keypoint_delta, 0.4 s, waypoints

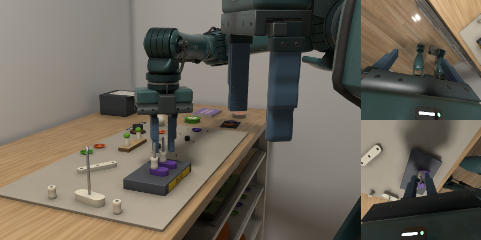R -34 241 765, -1 100 0, 97 1 24, 22. L 73 80 368, 0 100 0, -14 0 99, 110. Base. Camera 1165, 0 24 97, 100 0 0

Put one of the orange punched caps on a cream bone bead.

R497457548477501494522501505 L500500500500500500500500500 B500500500
